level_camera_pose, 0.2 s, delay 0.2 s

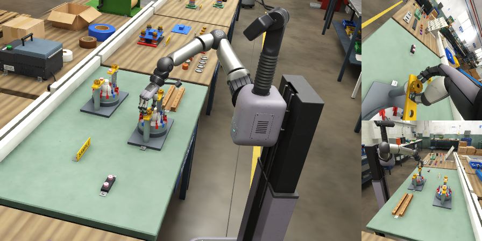R -42 829 1452, 1 100 0, -64 1 -77, 35, tips 13 16 104, 20 63 105, 5 63 105, -8 34 55. Base. Camera 1000, 6 51 86, 99 -11 0
R489707613501600500436501423035t500500500i500500500m500500500r500500500 B500500500

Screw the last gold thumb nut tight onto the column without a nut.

R490707613500600500519500402035r500500499
